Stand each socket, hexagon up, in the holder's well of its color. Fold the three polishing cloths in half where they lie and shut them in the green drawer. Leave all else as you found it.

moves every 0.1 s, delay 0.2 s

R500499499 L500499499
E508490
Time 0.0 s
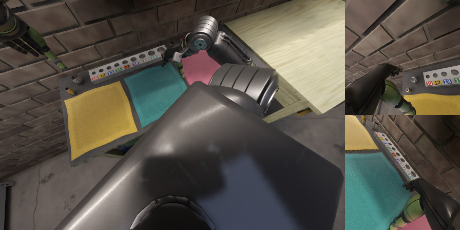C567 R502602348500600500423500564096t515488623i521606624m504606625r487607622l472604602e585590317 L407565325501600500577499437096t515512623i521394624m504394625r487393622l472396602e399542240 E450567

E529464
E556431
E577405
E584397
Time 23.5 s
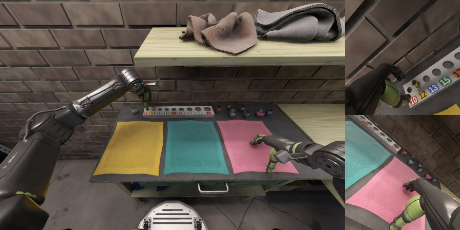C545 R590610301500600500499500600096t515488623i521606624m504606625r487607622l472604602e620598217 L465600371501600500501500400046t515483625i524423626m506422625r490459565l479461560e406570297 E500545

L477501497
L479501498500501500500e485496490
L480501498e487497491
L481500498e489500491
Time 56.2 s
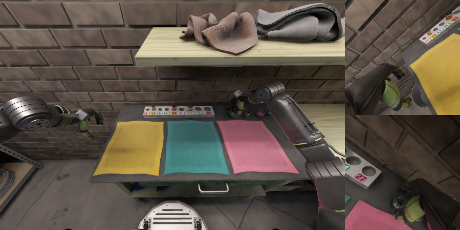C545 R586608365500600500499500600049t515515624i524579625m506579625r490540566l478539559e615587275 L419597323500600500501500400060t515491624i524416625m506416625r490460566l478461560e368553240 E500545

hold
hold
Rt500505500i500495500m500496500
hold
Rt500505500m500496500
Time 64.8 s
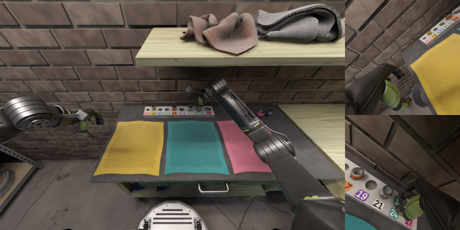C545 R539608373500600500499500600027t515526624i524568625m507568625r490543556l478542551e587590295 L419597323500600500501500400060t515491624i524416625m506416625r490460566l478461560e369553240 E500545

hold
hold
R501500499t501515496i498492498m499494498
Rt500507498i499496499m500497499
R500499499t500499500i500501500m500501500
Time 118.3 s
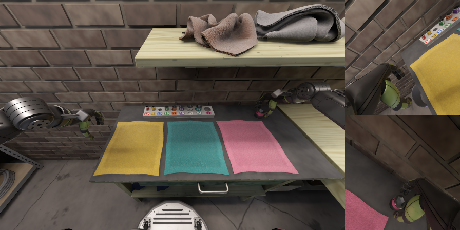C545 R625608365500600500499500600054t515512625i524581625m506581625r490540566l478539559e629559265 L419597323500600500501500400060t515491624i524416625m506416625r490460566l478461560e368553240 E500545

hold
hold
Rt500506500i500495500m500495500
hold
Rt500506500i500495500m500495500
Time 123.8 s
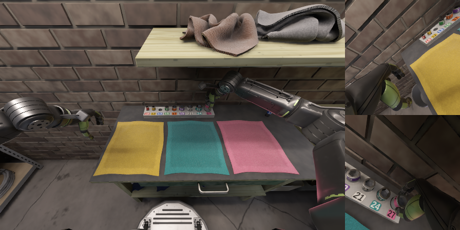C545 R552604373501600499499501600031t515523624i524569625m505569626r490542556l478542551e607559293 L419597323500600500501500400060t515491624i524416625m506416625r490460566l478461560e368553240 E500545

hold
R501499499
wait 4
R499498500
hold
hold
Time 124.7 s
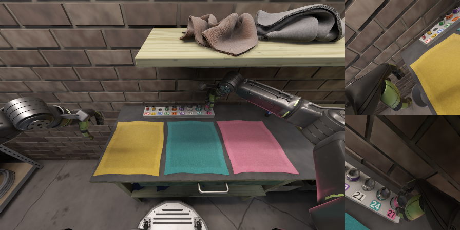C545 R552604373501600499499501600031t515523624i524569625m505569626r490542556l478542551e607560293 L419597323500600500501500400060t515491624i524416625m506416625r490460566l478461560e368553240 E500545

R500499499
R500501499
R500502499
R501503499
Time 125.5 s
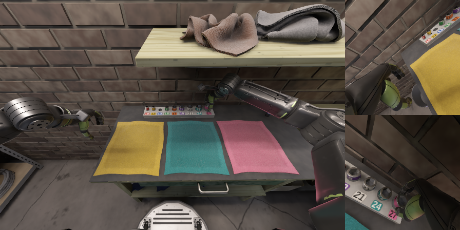C545 R552606373501600499499501600031t515523624i524569625m505569626r490542556l478542551e606561293 L419597323500600500501500400060t515491624i524416625m506416625r490460566l478461560e368553240 E500545

R500503499
R500503499
R500503499
R500498499
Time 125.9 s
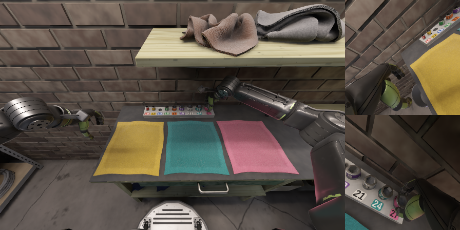C545 R552608373501600500499500600031t515523624i524569625m506569625r490543556l478542551e606562293 L419597323500600500501500400060t515491624i524416625m506416625r490460566l478461560e368553240 E500545

hold
hold
hold
hold
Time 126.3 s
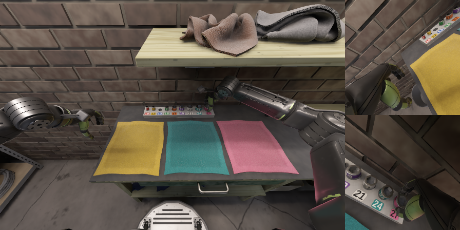C545 R552608373501600499499501600031t514523624i524568625m507569625r490543556l478542551e606562294 L419597323500600500501500400060t515491624i524416625m506416625r490460566l478461560e368553240 E500545

hold
Rt502520495m500490496
R501499499t501510498i499496499m500495498
Rt500499500i500501500m500501500
Rt500498500i500503500m500502500
Rt500496500i500504500m500504500
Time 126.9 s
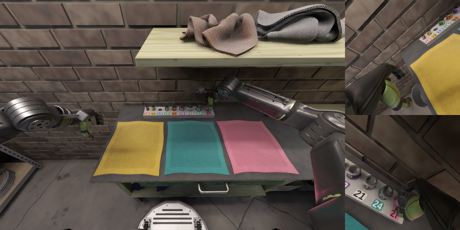C545 R552608373501600500499501600032t514522624i524568625m507569625r490543556l478542551e606562293 L419597323500600500501500400060t515491624i524416625m506416625r490460566l478461560e368553240 E500545

Rt500494500i500508500m500508500r500499502l500499502
Rr500497504l500499503
Rt501498500i500504500m500504500r500498506l501498506
Rr500499503l500499503
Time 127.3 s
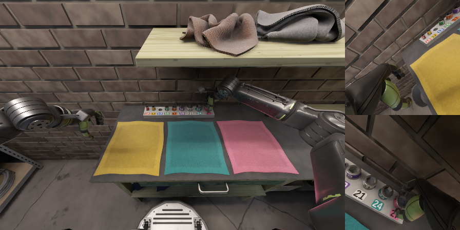C545 R552608373501600500499500600040t514518625i524573625m507574625r490543556l478542551e606562293 L419597323500600500501500400060t515491624i524416625m506416625r490460566l478461560e368553240 E500545

Rr500500502l501498503
Rr500500502l501499503
Rl501499503
Rr500500502
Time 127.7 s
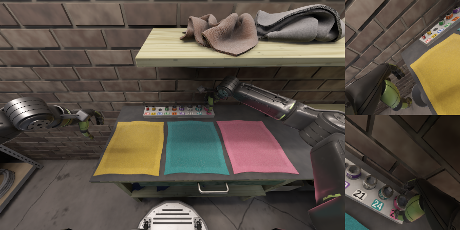C545 R552608373501600499499501600047t515516625i524577625m507578625r490540562l478539556e606562294 L419597323500600500501500400060t515491624i524416625m506416625r490460566l478461560e368553240 E500545

Rr500500502l500500501
R500493499r500500502l500500501
R500484499t500502500i500499500m499499500r500500502
R505480499t500505500i500495500m499495500
R513484498m500495500
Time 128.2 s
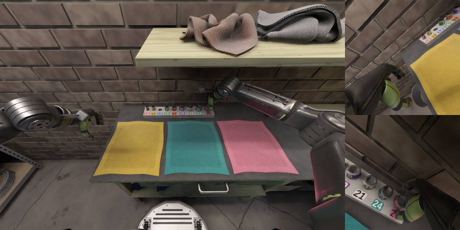C545 R552608373501600499499501600047t515516625i524577625m507578625r490540565l479539559e606561294 L419597323500600500501500400060t515491624i524416625m506416625r490460566l478461560e368553240 E500545

R520489496i500499500m500498500
R525492495t500510498i499496499m500496499r500500498l500500498
R528494496t500503500i500498500m500498500r500500499l501500500
R529497496t500507499i500495500m500496499r500500498l500501498
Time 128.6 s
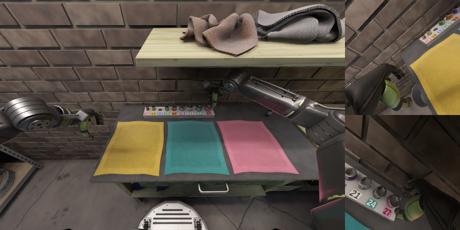C545 R558601372501600499499501600038t515521625i524573625m506573625r490540566l479539560e611559290 L419597323500600500501500400060t515491624i524416625m506416625r490460566l478461560e368553240 E500545

R531499496t500496501i500501501m500501501r500500501l500500501
R534499496
R535499496e515497482
R536499496m500501500e513496484
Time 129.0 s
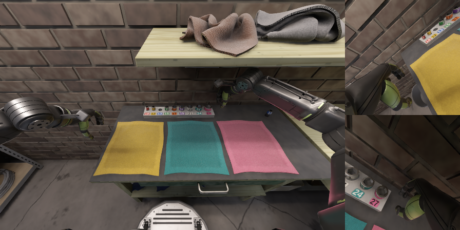C545 R569600371501600499499501600029t515526624i524570625m506570625r490540564l479539558e615559285 L419597323500600500501500400060t515491624i524416625m506416625r490460566l478461560e368553240 E500545

R536498496501500500500t500499500e513496483
R537499495e512499483
R538499495
R538498496
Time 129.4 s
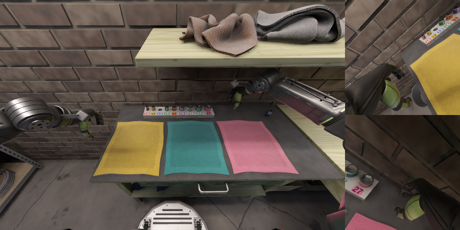C545 R586600370501600500499500600035t515522625i523572626m506572626r490540566l479539559e623557276 L419597323500600500501500400060t515491624i524416625m506416625r490460566l478461560e368553240 E500545

R537499496
R536499496
R535499496
R534499496
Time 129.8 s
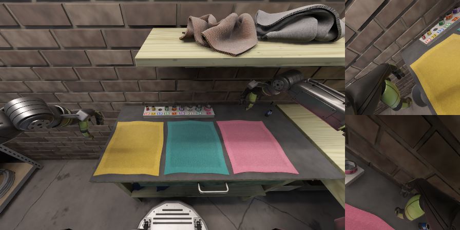C545 R603600369500600500499500600036t515522625i523572626m506573625r490540566l479539559e626558271 L419597323500600500501500400060t515491624i524416625m506416625r490460566l478461560e368553240 E500545

R533498496
R531498496501500501500
R529499497
R528499497
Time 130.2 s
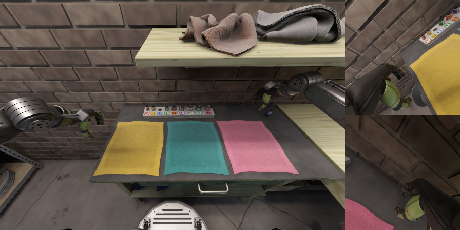C545 R618600367500600500499500600036t515522625i523572626m506573625r490540566l479539559e628558267 L419597323500600500501500400060t515491624i524416625m506416625r490460566l478461560e368553240 E500545

R526500497
R525501498e500497501
R523502500
R522503502
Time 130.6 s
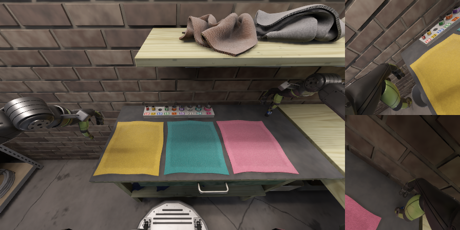C545 R630600366499600500499500600036t515522625i523572626m506573625r490540566l479539559e628558267 L419597323500600500501500400060t515491624i524416625m506416625r490460566l478461560e368553240 E500545

R516503501
hold
hold
hold
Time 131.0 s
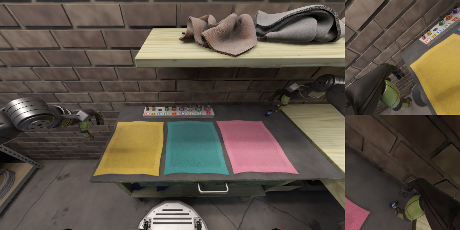C545 R638602367499600500499500600036t515522625i523572626m506573625r490540566l479539559e627558268 L419598323500600500501500400060t515491624i524416625m506416625r490460566l478461560e368553240 E500545

R500499499
R500500499m500499500
R500503499
R499506499500500499500
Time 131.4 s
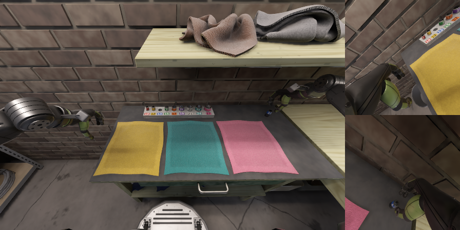C545 R638602367500600500499500600036t515522625i523572626m506573625r490540566l479539559e627558269 L419598323500600500501500400060t515491624i524416625m506416625r490460566l478461560e368553240 E500545

R499508498
R499509498
R500510499
R500510499
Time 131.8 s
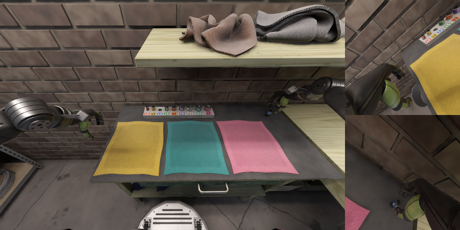C545 R638605367501600500499500600035t515522625i523572626m506572625r490540566l479539559e627559268 L419598323500600500501500400060t515491624i524416625m506416625r490460566l478461560e368553240 E500545

R499509499
R499507499
hold
hold
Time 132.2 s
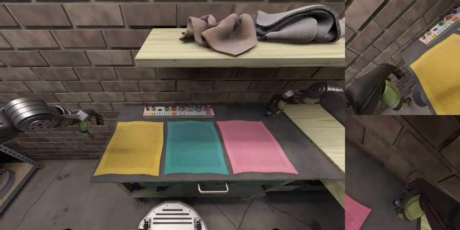C545 R638610366500600500499500600035t515522625i523572626m506572625r490540566l479539559e627561268 L419597323500600500501500400060t515491624i524416625m506416625r490460566l478461560e368553240 E500545

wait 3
R499498500
hold
hold
Rt500502500i500498500m500498500
Rt500505500i500494500m500495500
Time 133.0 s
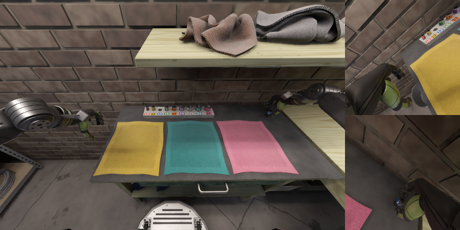C545 R638611367500600500499500600035t515522625i523572626m506572625r490540566l479539559e627561268 L419598323500600500501500400060t515491624i524416625m506416625r490460566l478461560e368553240 E500545

Rt500505500m500495500
Rt500505500i500494500m500495500
Rt500505500i500494500m500495500
Rt500505500i500494500m500495500
Rt500504500i500494500m500495500
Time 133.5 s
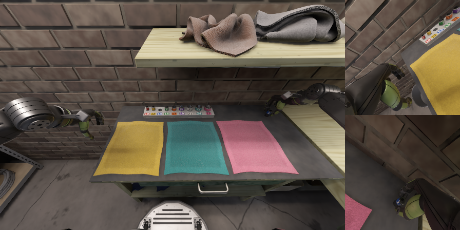C545 R638611367500600500499500600024t515527625i523566626m506566625r490540566l479539559e627561268 L419597323500600500501500400060t515491624i524416625m506416625r490460566l478461560e368553240 E500545

Rt500505500i500493500m500495500
Rt500500499i500498500m500495500
Rt500502499i500497499m500499499
Rt501509498i499495498m500497498r500500499l500500499
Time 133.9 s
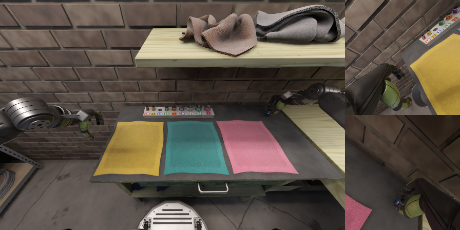C545 R638611367500600500499500600015t515530625i524560626m506561626r490540566l479539559e627561268 L419597323500600500501500400060t515491624i524416625m506416625r490460566l478461560e368553240 E500545

Rt501516496i499492497m500496497r500500497l501500497
Rt501514496i499493498
Rm500495498r500500497l501501497
Rr500500497l501501497
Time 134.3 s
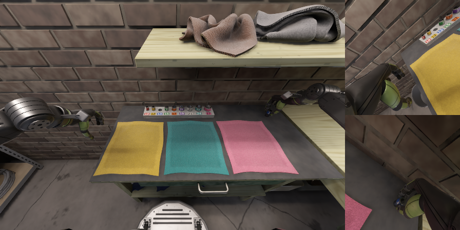C545 R638611367500600500499500600013t515531625i524558626m506559625r490540565l479539558e627561268 L419597323500600500501500400060t515491624i524416625m506416625r490460566l478461560e368553240 E500545

Rt502512497i498492497
Rr500500497l500500498
hold
Ri498493498r500501497l500500498
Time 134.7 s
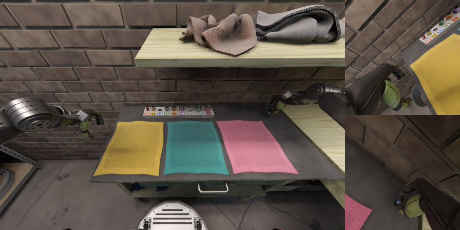C545 R638611367500600500499500600012t515532624i524558626m506560625r490540561l479540554e627561268 L419598323500600500501500400060t515491624i524416625m506416625r490460566l478461560e368553240 E500545

hold
R499494499
R498486498r499501498l500501499
R497481498
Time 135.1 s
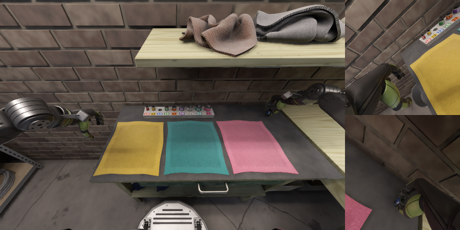C545 R638611367500600500499500600013t515531625i524558626m506559625r491541558l479540553e627561268 L419597323500600500501500400060t515491624i524416625m506416625r490460566l478461560e368553240 E500545

R495481498
R490486498t502514496i499491497m499494498r500502499l500501499
R483492498t503516495m499493497
R479497498t503517495i498490496
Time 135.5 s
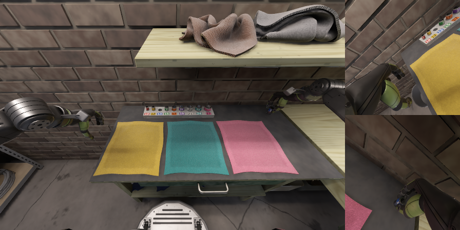C545 R636604366500600500499500600013t515532625i524559626m506559625r490542556l478541551e628559267 L419597323500600500501500400060t515491624i524416625m506416625r490460566l478461560e368553240 E500545

R478499498
R478499498
R477498498
R476498498
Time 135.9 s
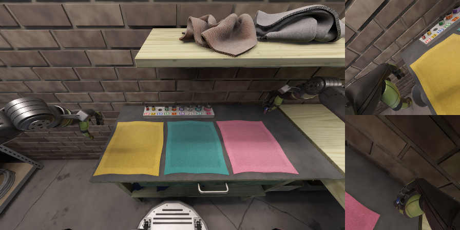C545 R628603366501600500499500600012t515532624i524558626m506559625r490543556l478542551e628559266 L419598323500600500501500400060t515491624i524416625m506416625r490460566l478461560e368553240 E500545

R476498498e500497501
R475498498e500496501
R475497498
R474498498
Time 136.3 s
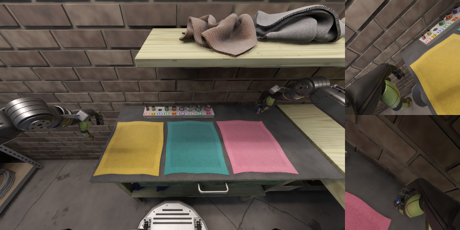C545 R617603365501600500499500600012t515532624i524558626m506559625r490543556l478542551e629558265 L419598323500600500501500400060t515491624i524416625m506416625r490460566l478461560e368553240 E500545

R473498498
R472498498
R472498498
R471498498
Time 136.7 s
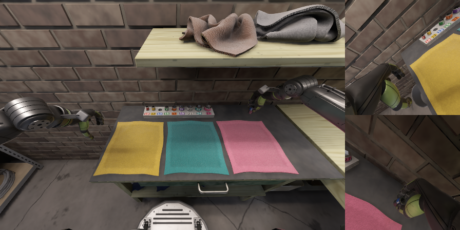C545 R607602364501600501499499600012t515532624i524558626m506559625r490543556l478542551e628558266 L419597323500600500501500400060t515491624i524416625m506416625r490460566l478461560e368553240 E500545

R471498498
R470498498
R469498498
R469498497e494498511
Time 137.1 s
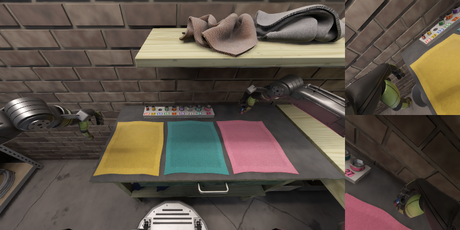C545 R595602364501600501499499600012t515532624i524558626m506559625r490543556l478542551e627558269 L419597323500600500501500400060t515491624i524416625m506416625r490460566l478461560e368553240 E500545

R469498498
R468498498
R468498498
R468498497
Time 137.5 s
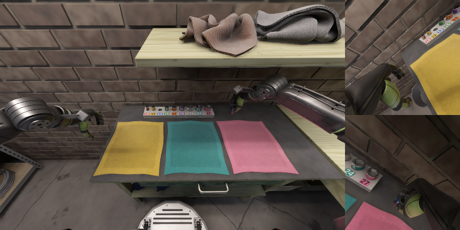C545 R581601363500600501499499600012t515532624i524558626m506559625r490543556l478542551e624558274 L419597323500600500501500400060t515491624i524416625m506416625r490460566l478461560e368553240 E500545

R468498497
R468498498
R467499499499500500500
R467499500e484497519
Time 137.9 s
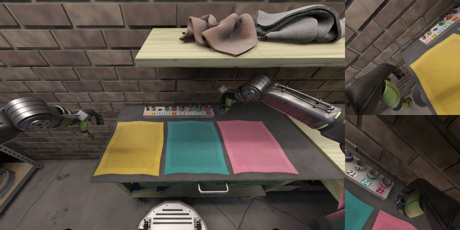C545 R567601362500600501499499600012t515532624i524558626m506559625r490543556l478542551e619559280 L419597323500600500501500400060t515491624i524416625m506416625r490460566l478461560e368553240 E500545

R467499500
R468498499
R468498499
R468498499t501516494i498489496
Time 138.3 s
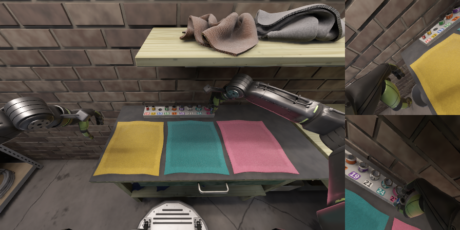C545 R550601362500600500499500600012t515532624i524558626m506559625r490543556l478542551e610559290 L419597323500600500501500400060t515491624i524416625m506416625r490460566l478461560e368553240 E500545

R468499500
R470499500
R470499499
R470499499
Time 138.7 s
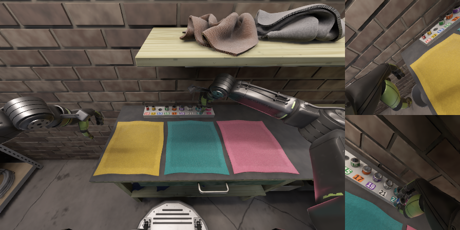C545 R538600362500600500499500600011t515532624i525558626m506559625r490543556l478542551e604559296 L419597323500600500501500400060t515491624i524416625m506416625r490460566l478461560e368553240 E500545

R471498500e478497513
R472498500
R473499499
R473500499
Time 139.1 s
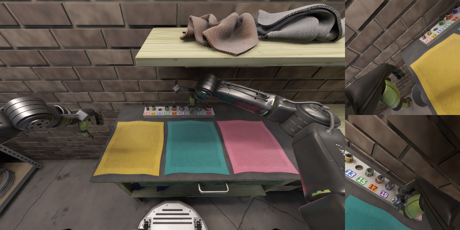C545 R523601362500600500499500600011t515532624i525558626m506559625r490543556l478542551e591559303 L419597323500600500501500400060t515491624i524416625m506416625r490460566l478461560e369553240 E500545

R474499500
R474498500501500500500
R476498499
R476499499t503516495i497489496
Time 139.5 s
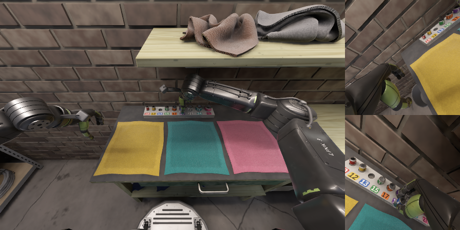C545 R512601362500600500499500600011t515532624i525558626m506559625r490543556l478542551e584560306 L419598323500600500501500400060t515491624i524416625m506416625r490460566l478461560e369553240 E500545

R477499500e478496506
R477498500
R478498499
R479499499
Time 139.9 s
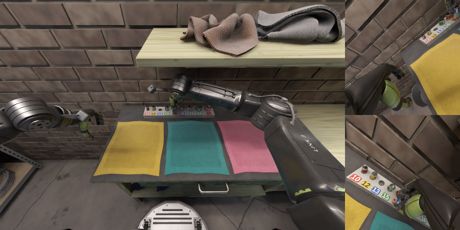C545 R501601362500600500499500600011t515532624i525558626m506559625r490543556l478542551e574559309 L419598323500600500501500400060t515491624i524416625m506416625r490460566l478461560e369553240 E500545

R479499500
R481499502
R483500506
R485501511
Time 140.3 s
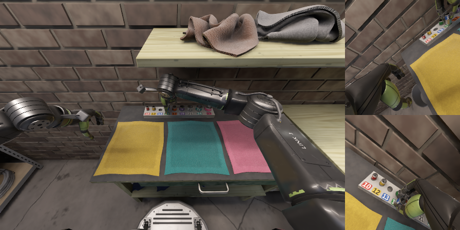C545 R491601362500600500499500600012t515532624i524558626m506559625r490543556l478542551e565559311 L419598323500600500501500400060t515491624i524416625m506416625r490460566l478461560e369553240 E500545

R487502513
R491504514
R496505516
R500504512
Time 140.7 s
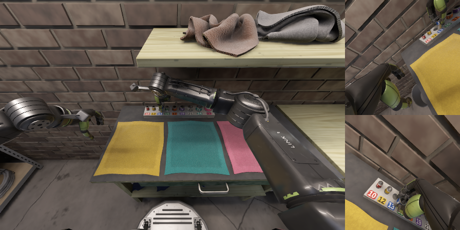C545 R484602366501600500499500600012t515532624i524558626m506559625r490543556l478542551e556559311 L420598323500600500501500400060t515491624i524416625m506416625r490460566l478461560e369553240 E500545

R501500505
R501498500
hold
hold
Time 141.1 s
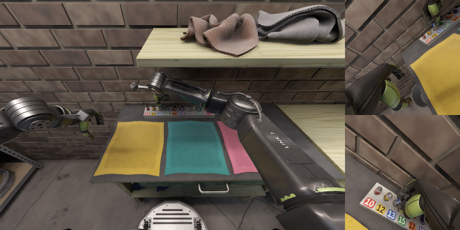C545 R483604371501600500499500600012t515532624i524558626m506559625r490543556l478542551e552560311 L420598323500600500501500400060t515491624i524416625m506416625r490460566l478461560e369553240 E500545

hold
hold
R502499499
hold
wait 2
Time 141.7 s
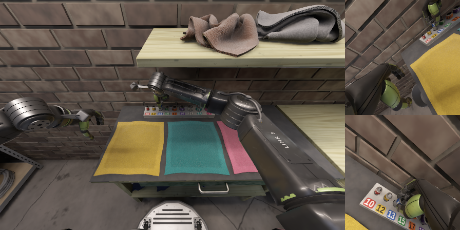C545 R483604371500600501499499600012t515532624i524558626m506559625r490543556l478542551e553560311 L420598323500600500501500400060t515491624i524416625m506416625r490460566l478461560e369553240 E500545

hold
R501499500
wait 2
R501501499
R501502499
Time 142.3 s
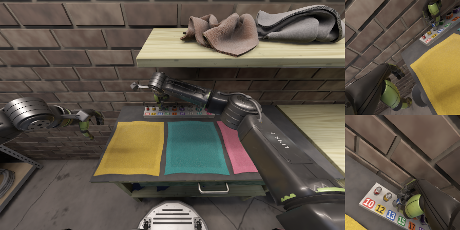C545 R483604372500600501499499600012t515532624i524558626m506559625r490543556l478542551e553560311 L420598323500600500501500400060t515491624i524416625m506416625r490460566l478461560e369553240 E500545

R501503499
R501504499
R501505499
R501504499
